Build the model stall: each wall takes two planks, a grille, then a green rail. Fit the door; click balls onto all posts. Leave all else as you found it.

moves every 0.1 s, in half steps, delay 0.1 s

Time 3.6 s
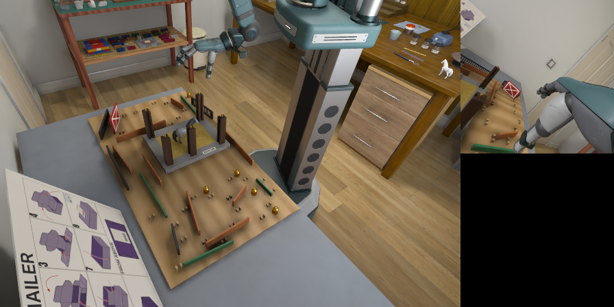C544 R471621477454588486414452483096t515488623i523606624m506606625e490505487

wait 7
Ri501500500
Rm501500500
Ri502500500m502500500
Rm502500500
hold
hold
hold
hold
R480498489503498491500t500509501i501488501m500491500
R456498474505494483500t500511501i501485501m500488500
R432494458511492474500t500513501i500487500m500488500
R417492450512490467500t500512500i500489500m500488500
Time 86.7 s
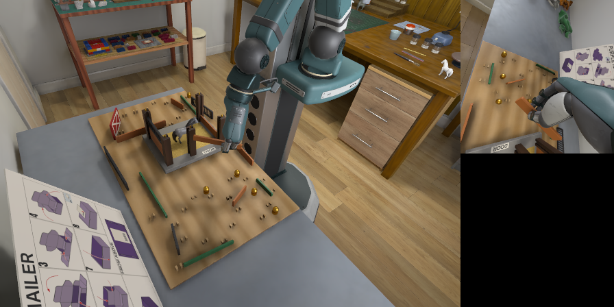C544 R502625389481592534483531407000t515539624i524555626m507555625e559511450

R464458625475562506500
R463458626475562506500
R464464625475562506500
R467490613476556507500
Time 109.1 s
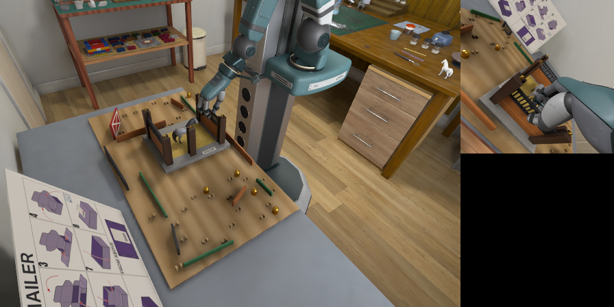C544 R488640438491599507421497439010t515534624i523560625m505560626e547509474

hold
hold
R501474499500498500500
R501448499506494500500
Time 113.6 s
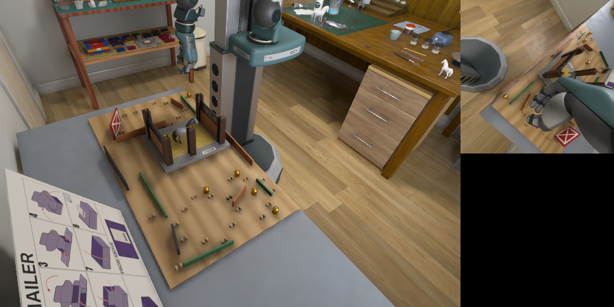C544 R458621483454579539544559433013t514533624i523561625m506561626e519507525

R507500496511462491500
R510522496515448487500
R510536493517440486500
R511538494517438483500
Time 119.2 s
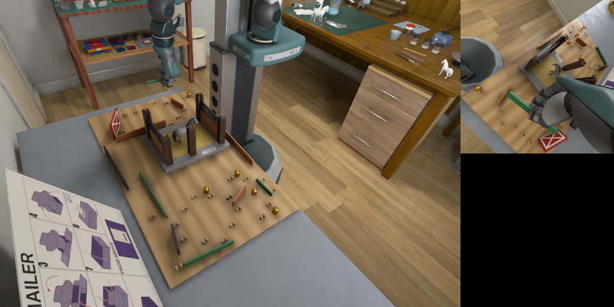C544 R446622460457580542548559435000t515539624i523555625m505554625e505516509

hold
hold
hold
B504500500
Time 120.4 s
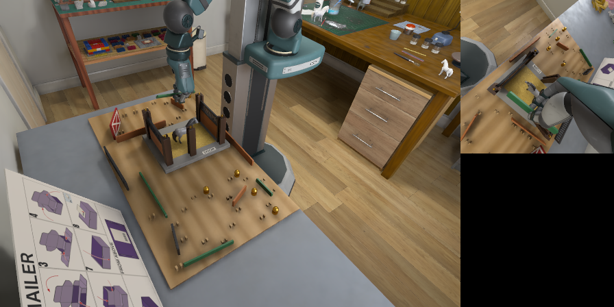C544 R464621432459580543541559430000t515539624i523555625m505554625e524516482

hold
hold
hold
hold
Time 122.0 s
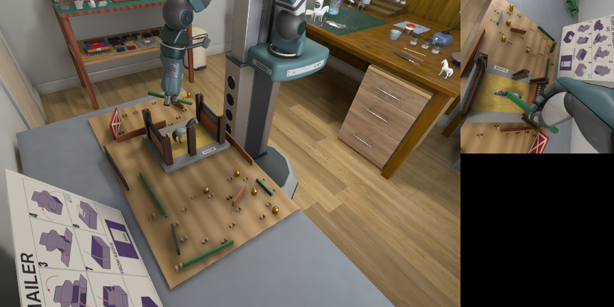C544 R459617423479588542492541409000t515539624i523554625m505554625e525516481

R473500473465564502500
R473498473463562500500
R473500473460560498500
R474502475459558496500
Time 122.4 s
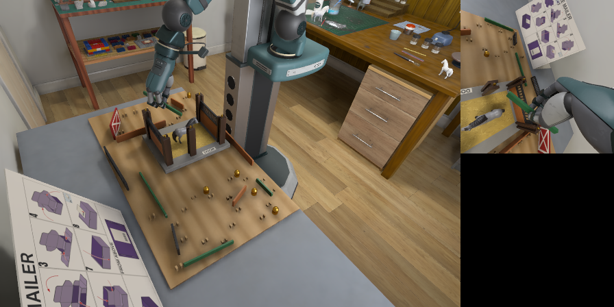C544 R453617416495598521446515417000t515539624i523554625m505554625e524516482

R476504476459554496500
R479510479460550495500
R484526485470534496500
R491540492483518497500
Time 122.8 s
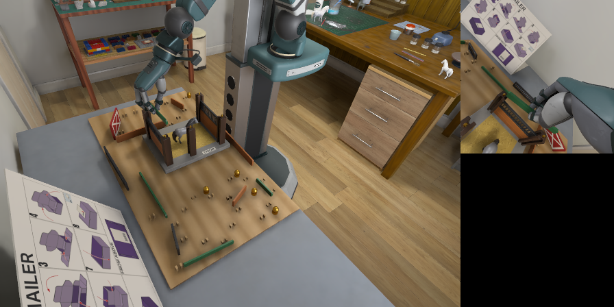C544 R449619411501600496422499437000t515539624i523554625m505554625e523517482

R497530497
hold
R499500501500500500500
hold
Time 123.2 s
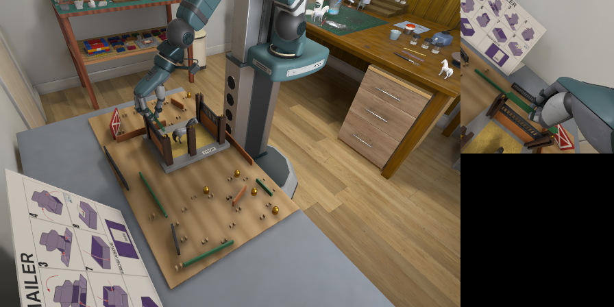C544 R448624410502600492419496441000t515539624i523554625m505554625e520519480

R500502500
R500512503499502501500
R497522506497504500500
R499522504
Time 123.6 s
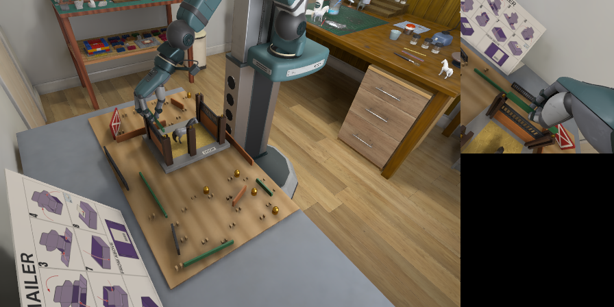C544 R448626411501600491418496443000t515539624i523554625m505554625e519519480

R500514503
R500508500
R496504499
R500504500
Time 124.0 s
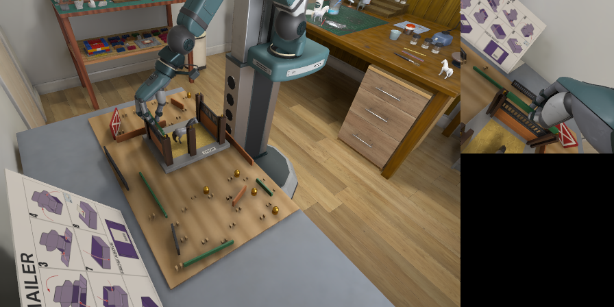C544 R448628411502600491418496443000t515539624i523554625m505554625e519520479

R504502504
R507502501
R504502496
R501504493
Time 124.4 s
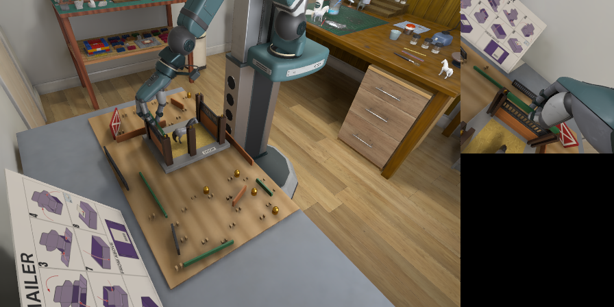C544 R448629411502600490418496443000t514539624i523554625m505554625e519520479

R497504494
R499502499
R500502503
hold
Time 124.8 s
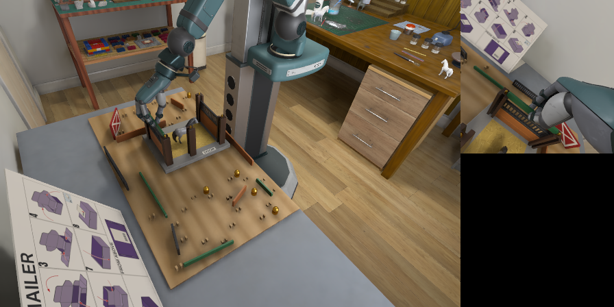C544 R448630410502600491418496443000t514539624i523554625m505554625e518521479

hold
R500500500
hold
R500502500
R500508500
R501514501
R501514501
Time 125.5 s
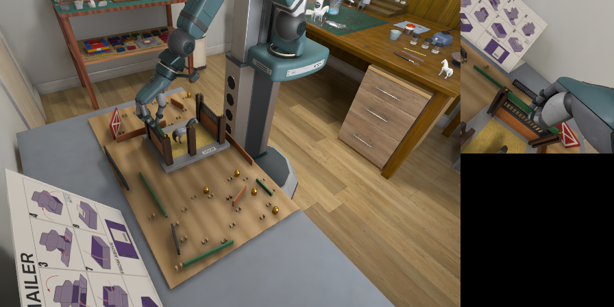C544 R448630411502600491418496443000t514539624i523554625m505554625e518521478

R500510500t501514495i499492497m500493497
R500506500t500505499i500497499m500498499
Rt500499500i500501500m500501500
Rt500497500i500503500m500503500
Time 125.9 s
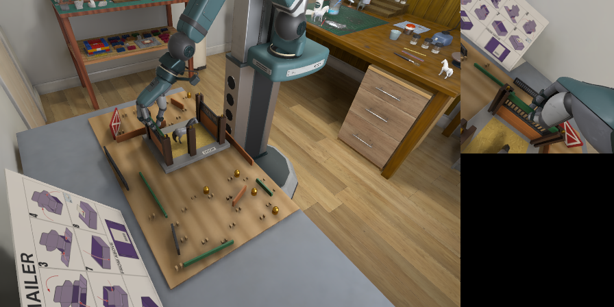C544 R448633411502600491418496443002t514538624i523554625m506554625e517522478

Rt500496500i500505500m500505500
Ri500504500
Ri500504500
Rm500502500
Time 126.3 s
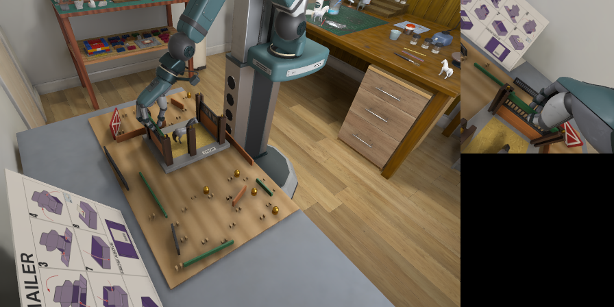C544 R448633411502600491418496443010t514534624i523559625m506559625e517522478

Rt501499500
Rm501501500
hold
hold
R500474500
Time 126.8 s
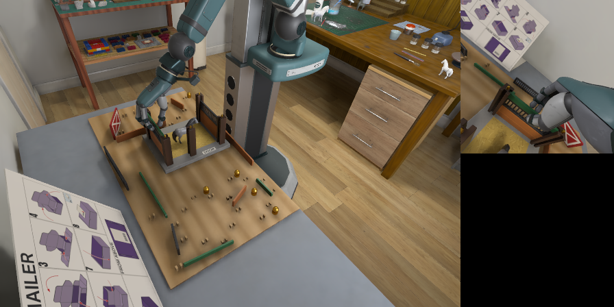C544 R448633411502600491418496443013t515533624i523561625m507561625e517522478

R501450496t500493500i501506500m500506500
R513434481501494501500t500491500i501508500m500509500
R522436460501488501500
R538462430503480503500i500504500m500504500
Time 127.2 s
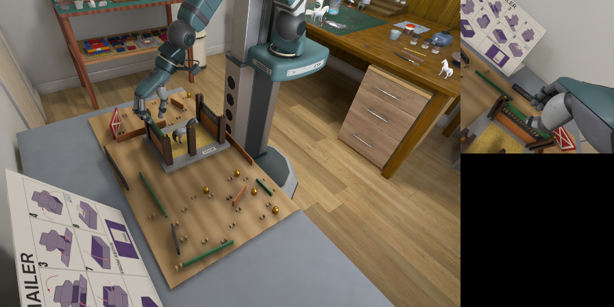C544 R449623408501600491420496440025t515527624i524567625m507567625e520519480

R550494406503474503500
R557516393504472504500
R560522391504472504500
R561524392504472504500
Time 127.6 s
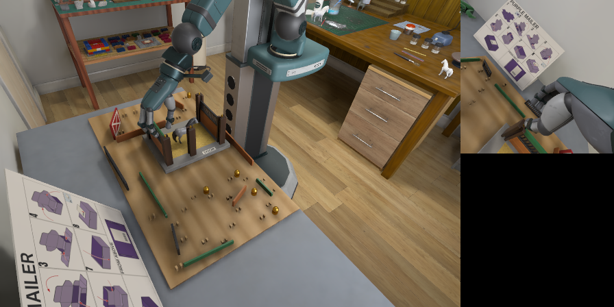C544 R459621389500600494432496427030t515524624i524569625m507569625e523521474

R563524390503472506500
R563524390501474504500
R563526390501474504500
R561526392503474506500
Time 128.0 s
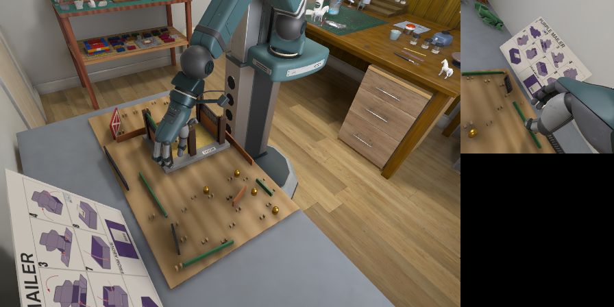C544 R471626367498600497447496415030t515524624i524569625m507569625e524529461

R561524392503476506500
R561524392501478504500
R563524393500478506500
R561528395500478506500
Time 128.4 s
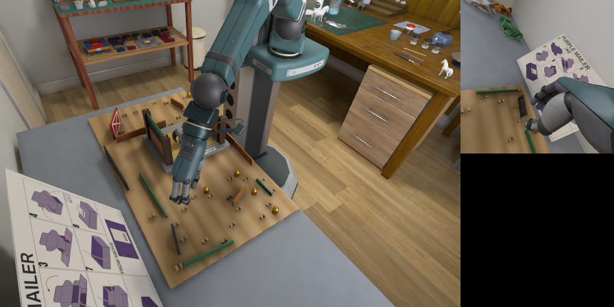C544 R482632345495600499463497407030t515524624i524569625m507569625e526542448

R557536399500480506500
R544554420501484504500
R531568446500488503500
R517566472
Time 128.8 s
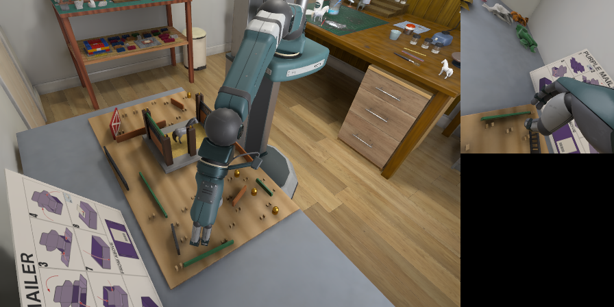C544 R493643325491600500477498403030t515524624i524569625m507569625e529567435

R508554489
R503532497
hold
hold
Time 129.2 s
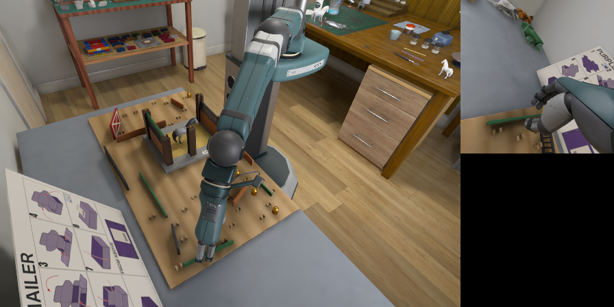C544 R494650324491600499478497403030t515524624i524569625m507569625e529573433

hold
R497514500
R497530500
R497538500
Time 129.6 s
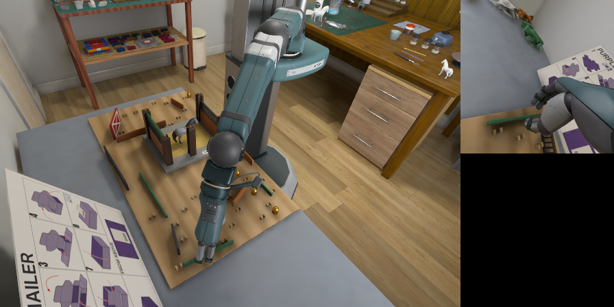C544 R494652324491600499478497403030t515524624i524569625m507569625e529574433

R497532500
R499528501
R500524500
R501514499t500504500i500498500m500498500
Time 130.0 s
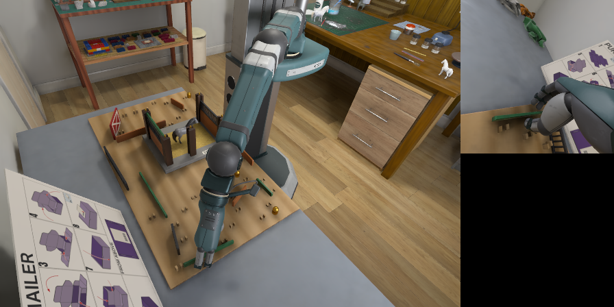C544 R493659324491600499477497403030t515524624i524569625m507569625e529579433

R503504500i500495500m500496500
R504500504t500504500m500495500
R504500504t500504500i500495500m500495500
R504498504i500495500m500495500
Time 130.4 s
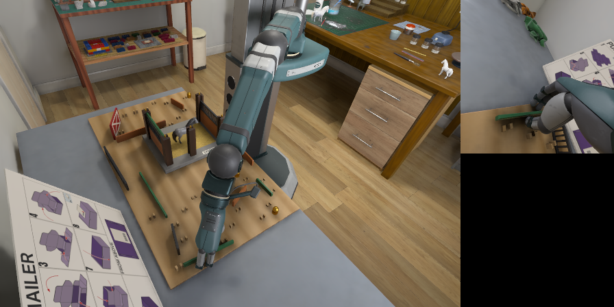C544 R494660324491600499478497403021t515529624i524564625m507564625e529579432

R506498503500498500500t500503500
Rt500499500i500499500m500499500
R501502501t500506499i499497499m500497499
R499502501500500500500t500504500i500495500m500495500
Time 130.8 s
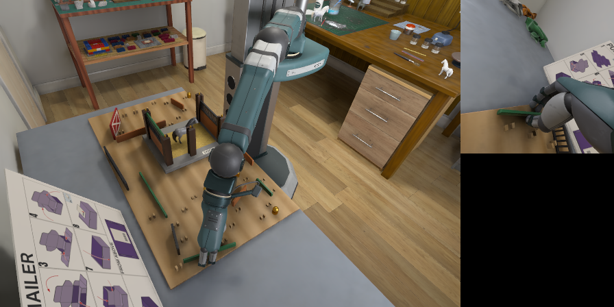C544 R495660324491600499478497402016t515530624i524561625m507562625e529578433

hold
Rt500503500i500496500m500496500
Rt500503500i500495500m500495500
Rt500499500i500495500m499500500
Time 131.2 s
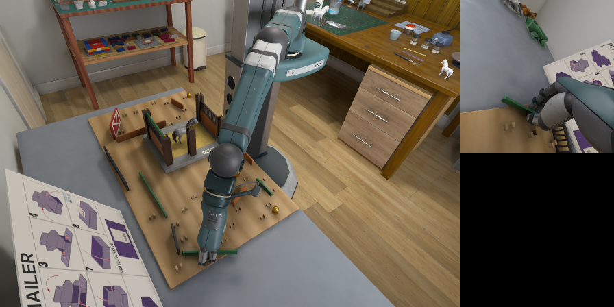C544 R495660325491600499478497402007t515535624i524556625m507557625e529578433

Ri500495500m500501500
Rt500505499i499499499m500498499
Rt501512497i499498498m500495498
Rt502517495i499497498m499493497
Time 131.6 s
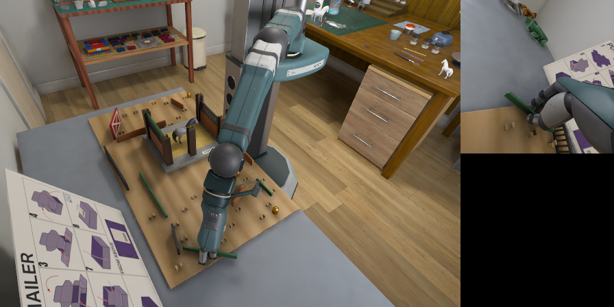C544 R495660325491600499478497402003t515536624i524553625m507555625e529578433

Rt502513495i499495497
Rt501512496i498493497m499493497
Ri498492497m500493497
hold
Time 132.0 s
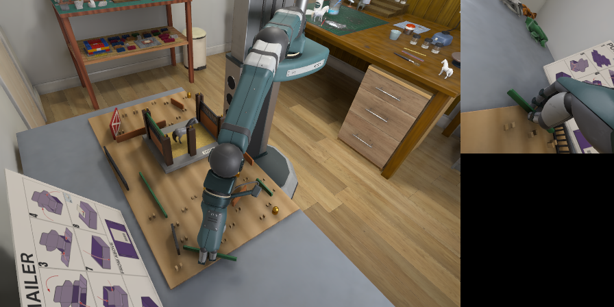C544 R495660325491600499478497402001t515538624i524554625m506554625e529578433

R500494500t501515495i498492497m500493497
R500474500t502518493i498491496m499492496
R500450500t502519493
R500426500i498490496m499491495
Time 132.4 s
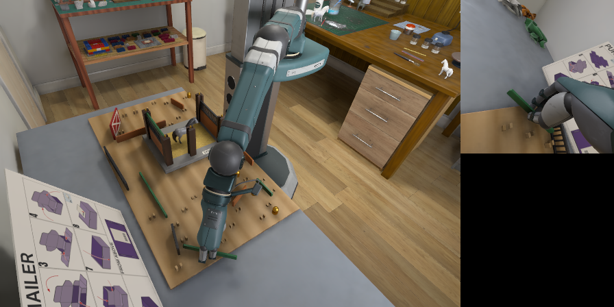C544 R495657324491600499478497402001t515538624i524553625m506554625e529576433

R501416501
R500410506
R497412514
R492416531500502500500
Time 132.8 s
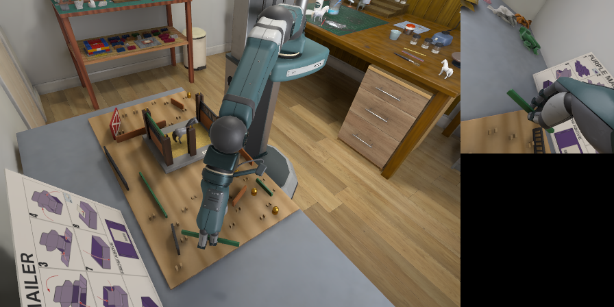C544 R495639325490600498478496402000t515538624i524553625m506554625e530565435

R489426548500504500500
R484440574500506500500
R478454596500508500500
R474474612501510501500
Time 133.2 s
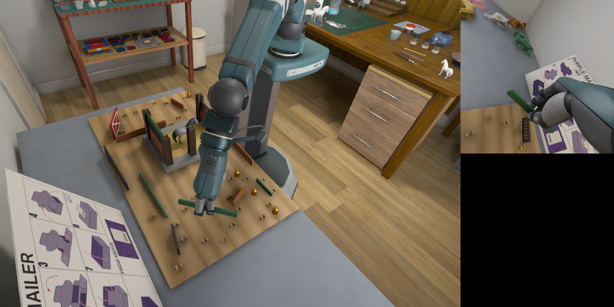C544 R491624340490599498474496404000t515538624i524553625m506554625e531541447

R474490618503510500500
R473500619503510500500
R473500619501512501500
R471500620500512500500
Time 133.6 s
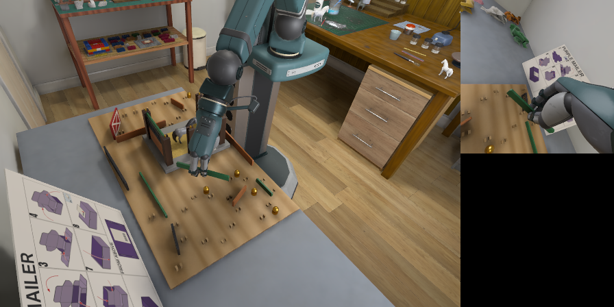C544 R487623362490599499468496405000t515538624i524553625m506554625e531529458

R471502620501514501500
R471502620503514500500
R470500619503516500500
R469500621501516501500
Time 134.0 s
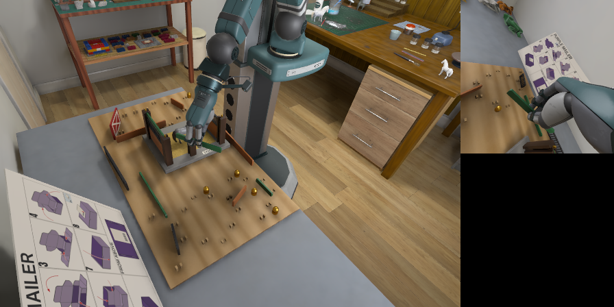C544 R483623386489599500459495409000t515538624i524553625m506554625e533518472

R470502622501518501500
R470500622501520501500
R469500621503520500500
R469500621503522500500
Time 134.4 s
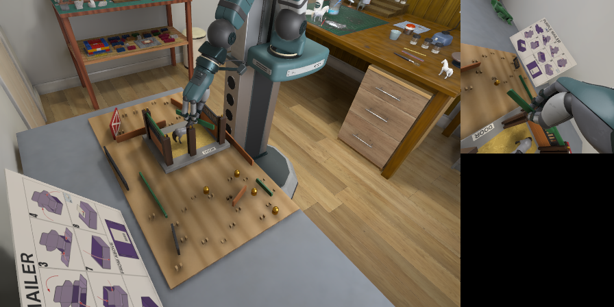C544 R477623414488599501446495416000t515538624i524553625m506554625e536510488

R469500621501524501500
R469500618501524501500
R471502609501522501500
R477506584501518501500
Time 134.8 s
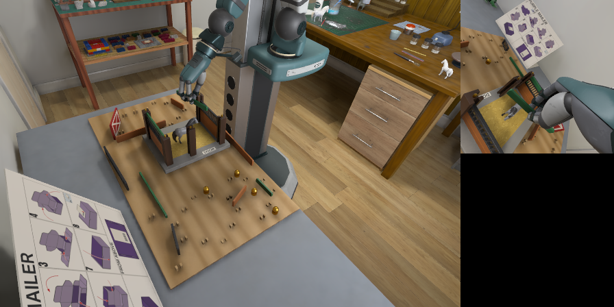C544 R473623435488599503434495425000t515538624i524553625m506554625e539507496

R482508558501512501500
R486506531503508500500
hold
hold
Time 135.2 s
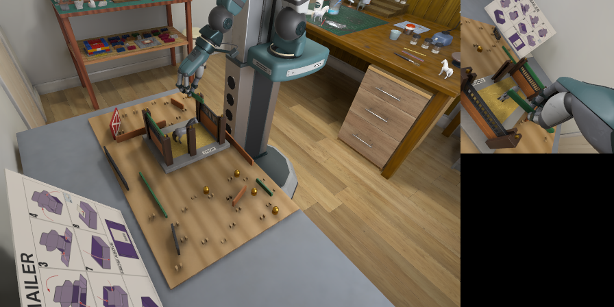C544 R470624445489599504429495430000t515538624i524553625m506554625e540506500

R499500501
B501500500
R500500500500500500500 B509500500
B523500500
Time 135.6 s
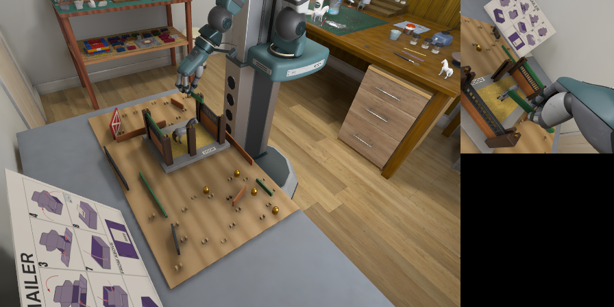C544 R470624445489599505429495430000t515538624i524553625m506554625e540506500

B540500500
B551500500
B556500500
B553500500
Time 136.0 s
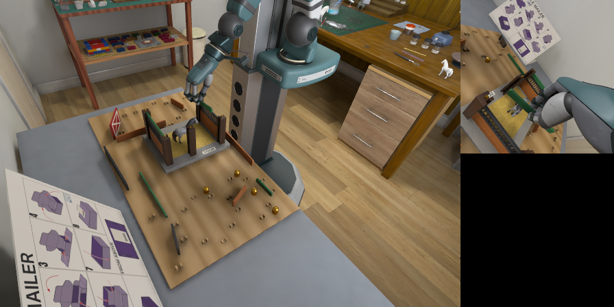C544 R480624431489599505429495430000t515538624i524553625m506554625e548506488

B544500500
B530500500
B513500500
hold
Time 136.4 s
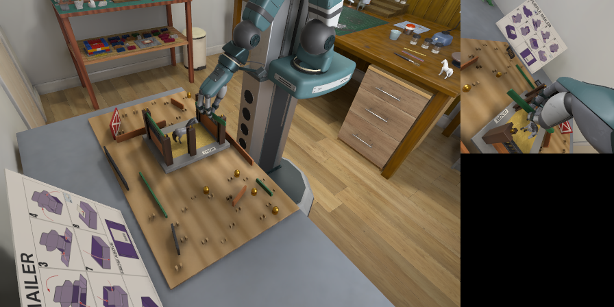C544 R489624417488599505429495430000t515538624i524553625m506554625e559506472

hold
hold
hold
hold
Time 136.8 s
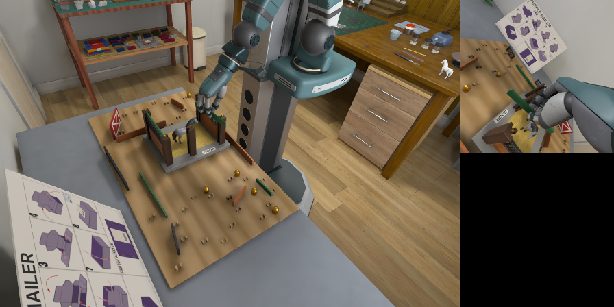C544 R489624418489599505429495430000t515538624i524553625m506554625e559506473

hold
R500484508500502500500t501519493i497489496m500491496
R499472521500506500500
R496472550499514499500
